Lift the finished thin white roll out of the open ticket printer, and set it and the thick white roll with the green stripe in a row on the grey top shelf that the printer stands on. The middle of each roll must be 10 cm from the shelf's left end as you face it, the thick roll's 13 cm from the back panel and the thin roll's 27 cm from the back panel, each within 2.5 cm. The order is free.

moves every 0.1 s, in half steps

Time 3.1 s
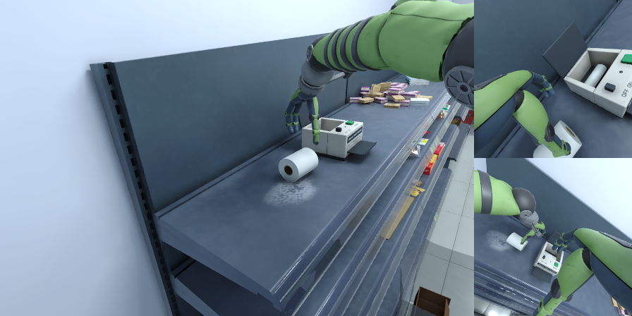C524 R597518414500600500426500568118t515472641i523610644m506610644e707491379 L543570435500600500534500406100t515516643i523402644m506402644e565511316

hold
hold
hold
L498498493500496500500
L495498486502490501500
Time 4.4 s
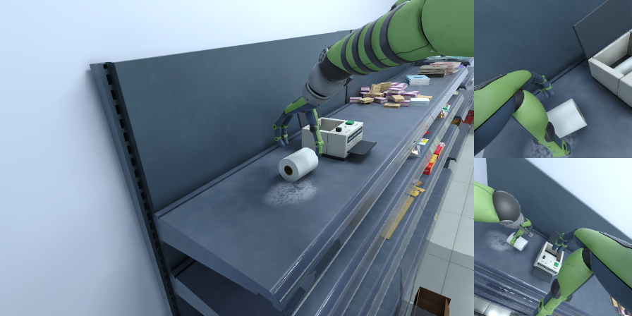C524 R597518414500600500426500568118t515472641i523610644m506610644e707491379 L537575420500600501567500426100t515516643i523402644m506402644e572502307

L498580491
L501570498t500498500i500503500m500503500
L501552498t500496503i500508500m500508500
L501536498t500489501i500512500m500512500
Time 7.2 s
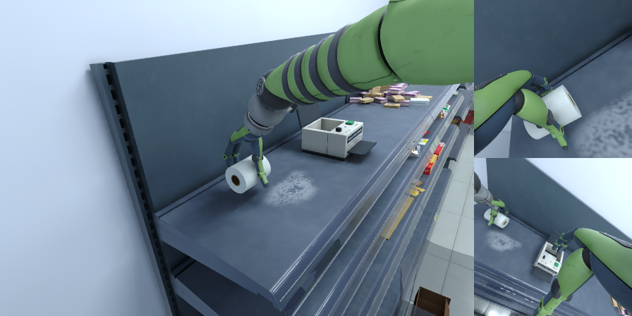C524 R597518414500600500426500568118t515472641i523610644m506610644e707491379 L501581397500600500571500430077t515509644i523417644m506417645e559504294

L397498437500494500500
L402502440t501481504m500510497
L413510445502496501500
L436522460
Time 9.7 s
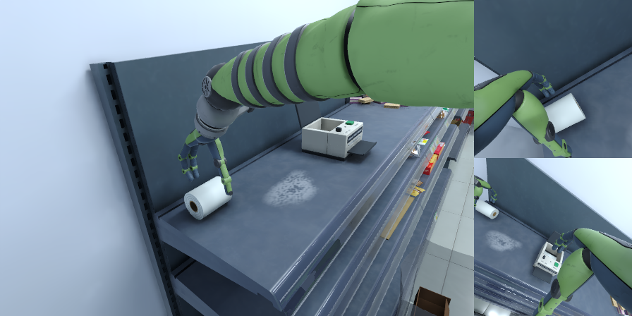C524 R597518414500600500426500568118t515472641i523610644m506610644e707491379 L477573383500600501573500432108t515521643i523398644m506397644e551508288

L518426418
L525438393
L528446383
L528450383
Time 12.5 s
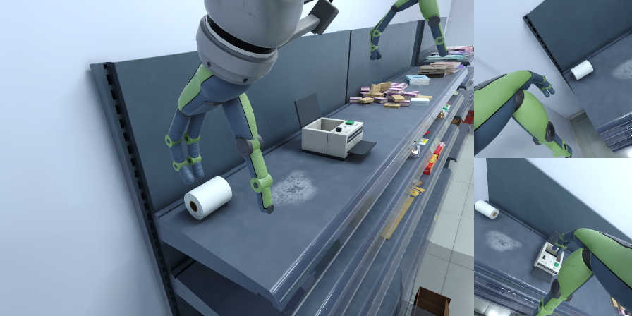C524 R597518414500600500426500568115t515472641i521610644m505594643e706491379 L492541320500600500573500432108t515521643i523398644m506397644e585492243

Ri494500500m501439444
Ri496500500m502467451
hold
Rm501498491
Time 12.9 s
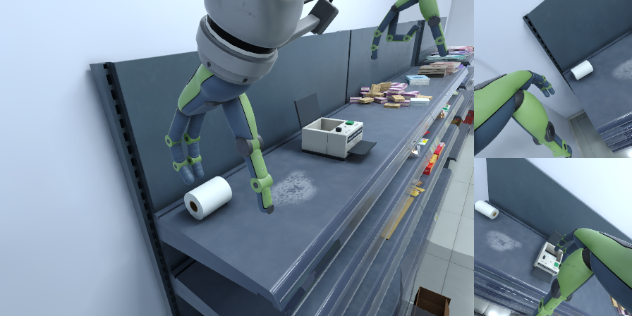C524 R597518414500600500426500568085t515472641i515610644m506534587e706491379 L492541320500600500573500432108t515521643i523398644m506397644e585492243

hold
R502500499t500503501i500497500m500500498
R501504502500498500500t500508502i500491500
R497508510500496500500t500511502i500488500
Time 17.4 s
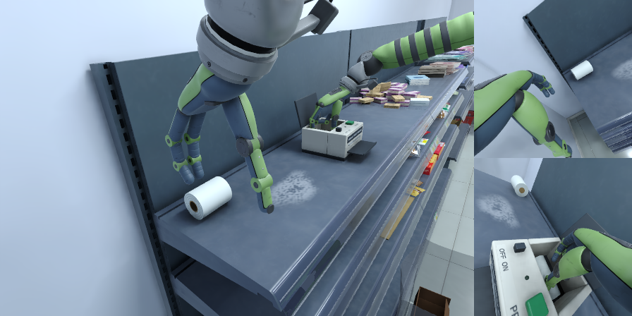C524 R569582465488599500401488496038t515503646i515577643m506534581e675508414 L492541320500600500573500432108t515521643i523398644m506397644e586492243

R502534499
R502526499
R502516499
hold
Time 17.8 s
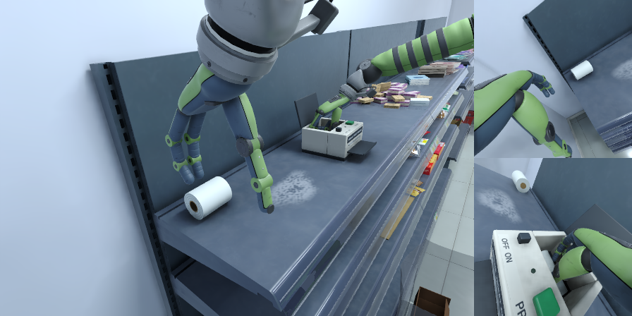C524 R569588465488599500401488496038t515503646i515577643m506534581e675509416 L492541320500600500573500432108t515521643i523398644m506397644e586492243

hold
hold
Rt500505500i500495500
Rt500511501i500490501
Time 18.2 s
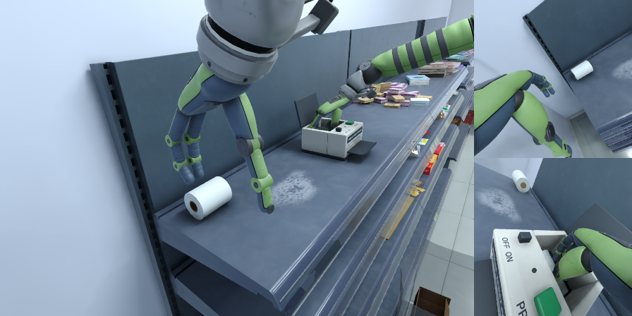C524 R569588465488599500401488496036t515504646i515576643m506534581e675509416 L492541320500600500573500432108t515521643i523398644m506397644e586492243

Rt500512501i500489500
Rt499512501i500488500
Rt499501500i500499499
Rt499503500i501496498m500499499
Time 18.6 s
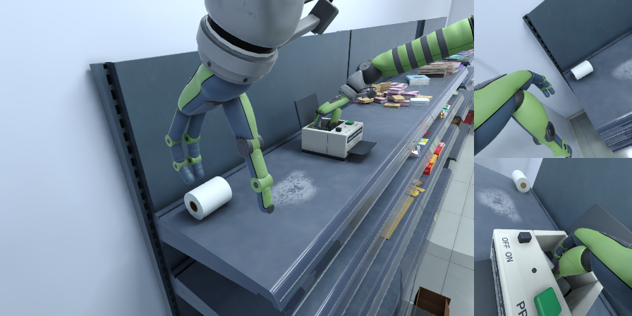C524 R569588465488599500401488496023t516512646i515566644m506535581e675509416 L492541320500600500573500432108t515521643i523398644m506397644e586492243

Rt499508501i501492497m500500496
Rt499512501i501490497
Rm501500496
Rt500512501i501490498m501500496
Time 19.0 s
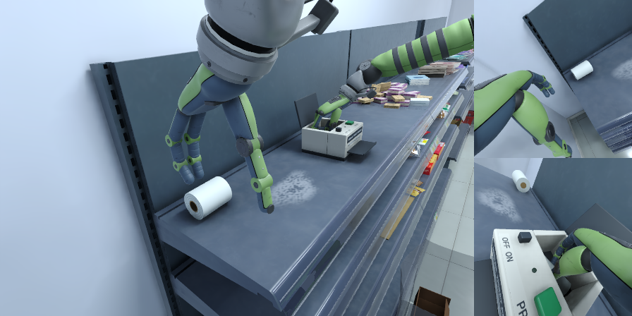C524 R569588465488599500401488496020t515515647i515564643m506535578e675509416 L492541320500600500573500432108t515521643i523398644m506397644e586492243

hold
Ri500489498m500500496
Ri500489497m500500496
hold
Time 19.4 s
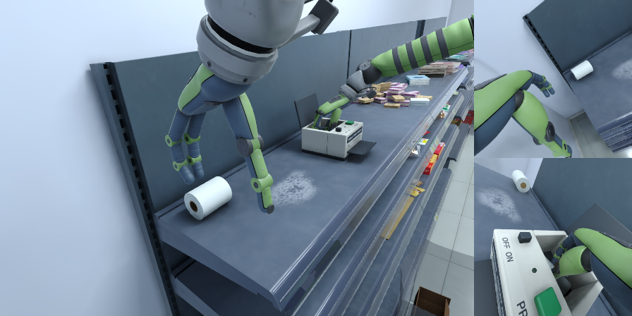C524 R569588465488599500401488496018t516517647i515563644m506536575e675509416 L492541320500600500573500432108t515521643i523398644m506397644e586492243

R502494499t500511500i501488496m500500496
R502484499
R502470499
R502458499m501500496
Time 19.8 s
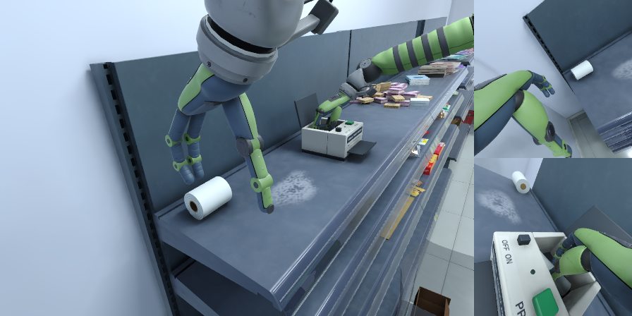C524 R569586465488599500401488496018t516517647i515563643m506537572e675508415 L492541320500600500573500432108t515521643i523398644m506397644e586492243

R502444501
R502428501
R501416498i502489497m500500496
R501408498
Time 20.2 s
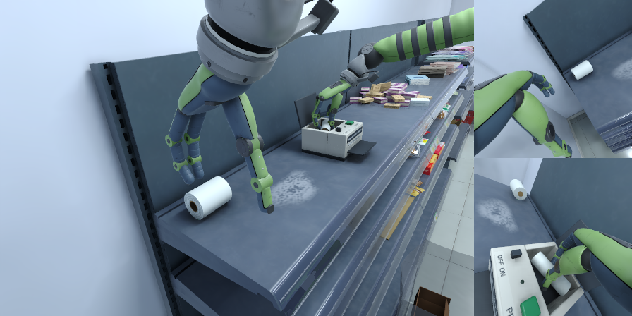C524 R569574465488599500401488496019t516517647i515563644m507537570e675506413 L492541320500600500573500432108t515521643i523398644m506397644e586492243

R501420498
R502440499
R502464499
hold
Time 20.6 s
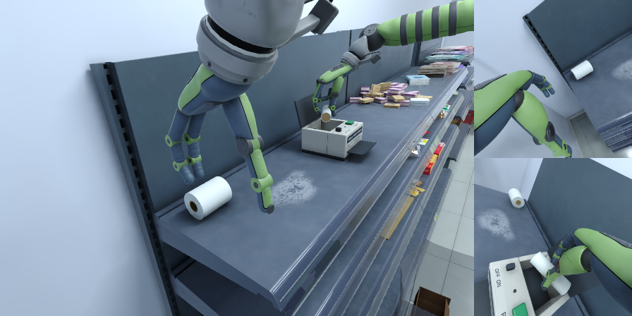C524 R569563465488599500401488496019t516517647i516564644m506537569e675505411 L492541320500600500573500432108t515521643i523398644m506397644e586492243

hold
hold
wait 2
R495498488500502500500
R485498473500504500500
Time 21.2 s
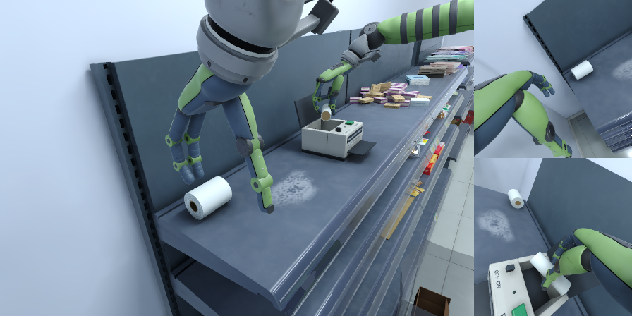C524 R568562464488599500401488497019t516517647i516564644m506537569e675505410 L492541320500600500573500432108t515521643i523398644m506397644e586492243

R469498448500506500500
R454498425498510499500
R442500407498512499500
R435502397498512499500
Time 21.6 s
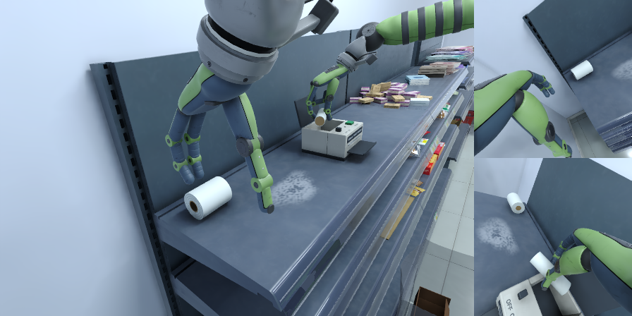C524 R561562453488599499401488502019t516517647i516564644m506537569e674502406 L492541320500600500573500432108t515521643i523398644m506397644e586492243

R434506393501512498500t501510501i500489497m501499497
R434512393501514498500
R432516392500514500500
R434522393500514500500
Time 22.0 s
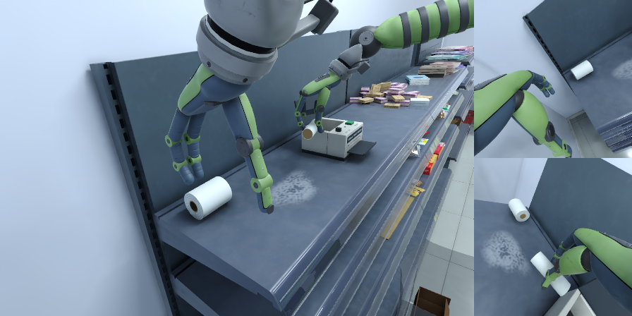C524 R547565431489599500401489511018t517517647i515563644m507537568e668499398 L492541320500600500573500432108t515521643i523398644m506397644e586492243

R434522395498514499500
R434522395498514499500
R434522395498514499500
R434522393500512500500
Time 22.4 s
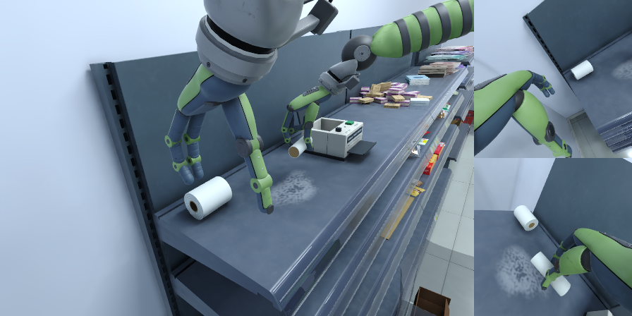C524 R535570412490600500403490520018t517517647i515563644m507536568e658498389 L492541320500600500573500432108t515521643i523398644m506397644e586492243

R436522393500512500500
R435522395500514500500e432504421
R435522395500514500500e430510414
R434524395500514500500e428514414
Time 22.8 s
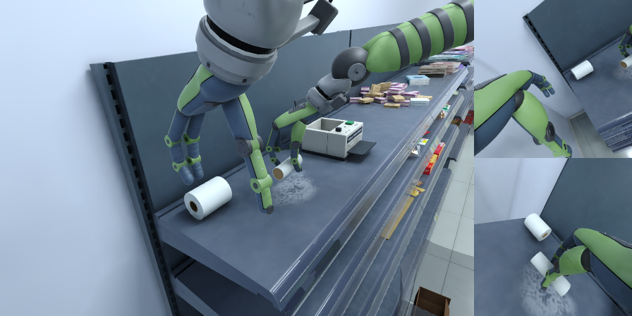C524 R525573395491600500404491527018t517517647i515563644m507536568e647498375 L492541319500600500573500432108t515521643i523398644m506397644e586492243

R434522395498514499500e430522416
R435524395498514499500
R435522395500514500500
R437524398500512500500
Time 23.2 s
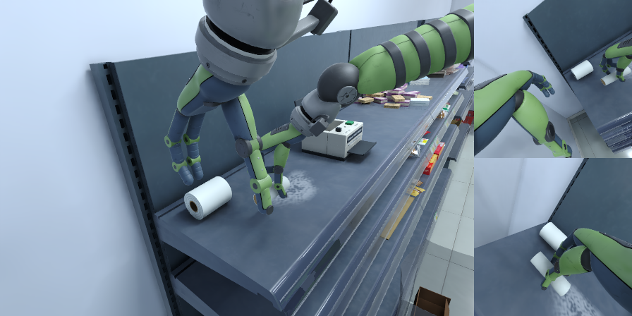C524 R512578375491600500407492535018t517517647i515563644m507536568e635503360 L492541319500600500573500432108t515521643i523398644m506397644e586492243

R446530410500510500500t498510500
R457540430500508500500 L504498501
R475546456
R487548478
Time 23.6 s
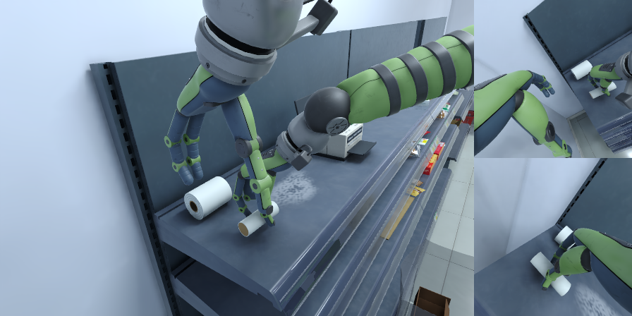C524 R503586361492600501409492541018t516517647i515563644m507537568e626509348 L492541319500600500573500432108t515521643i523398644m506397644e586492243

R498540491
R502528499
R504514501
R504504501
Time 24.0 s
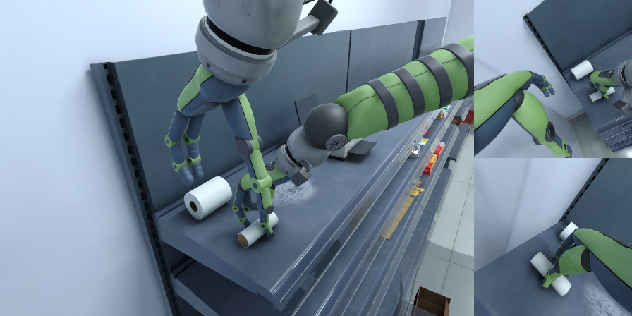C524 R503591360492600501409492540018t516517647i515563644m507537568e624511347 L492541319500600500573500432108t515521643i523398644m506397644e585492243

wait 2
Rt500505501i501495499m500500499
R504502501t500499500i500500501m500500499
Ri500501500m500500499
Rt500499500i500501500m500500499
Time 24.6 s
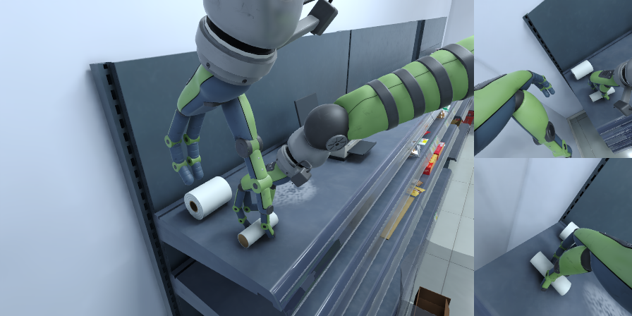C524 R503591360492600501409492540021t517515647i515565645m507537568e624511347 L492541319500600500573500432108t515521643i523398644m506397644e585492243

Rt499498500i500502499
R502498501t499498500i500502500
R502488501t499491499i500510499m500498504
R504472499t498490499i500508500m500499504
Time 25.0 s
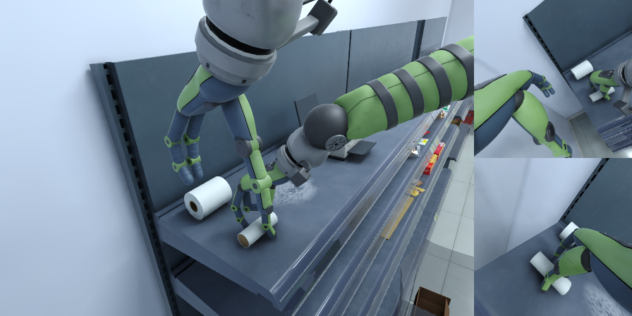C524 R503591360492600501409492540030t516509646i515572644m507535570e624511347 L492541319500600500573500432108t515521643i523398644m506397644e585492243

R506446500t498494499m500498509
R511424497t499500500m500500506
R529410491m500501505
R548406484m500500503
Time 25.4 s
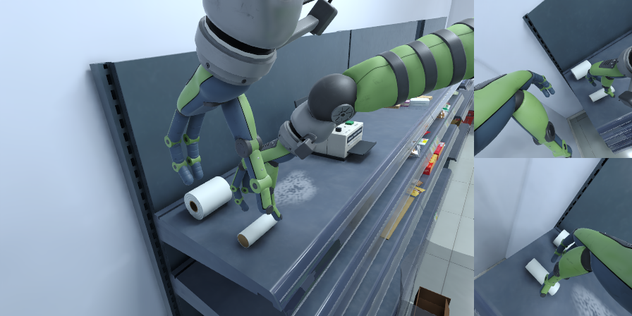C524 R506578359492600501409492540034t516506646i515575644m506536577e628508348 L492541320500600500573500432108t515521643i523398644m506397644e586492243

R568408479
R577412477m500499502
R579420478
R570428480m500499502
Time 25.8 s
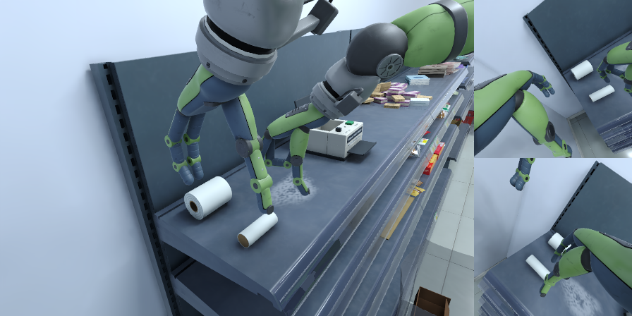C524 R517564356491600501409492540034t516506646i515575644m506535578e641499348 L492541319500600500573500432108t515521643i523398644m506397644e585492243

R554446484
R536462489
R520482495m500499502
hold
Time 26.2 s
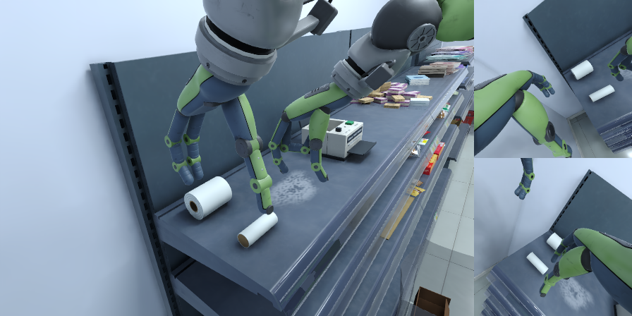C524 R524556354491600501409492540033t516506646i515575644m506534579e649495348 L492541319500600500573500432108t515521643i523398644m506397644e585492244

hold
R504498501
hold
hold
